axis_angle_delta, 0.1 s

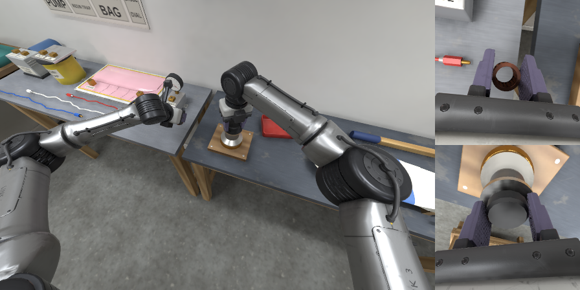R 577 97 125, 1 0 -100, 59 -81 1, 49. L 574 326 81, 63 0 -78, 0 -100 0, 33. Base. Head 21 57. Camera 225 24 538, 50 19 -84, 36 -93 0

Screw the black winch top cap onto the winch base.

right position: -0.1 0.2 -0.1; rotation: 0.74 -0.47 0.48 0.3; gripper: 3.9
left position: 0.0 0.0 0.0; gripper: 0.0
base: 0.0 0.0 0.0
head: -0.1 -0.1
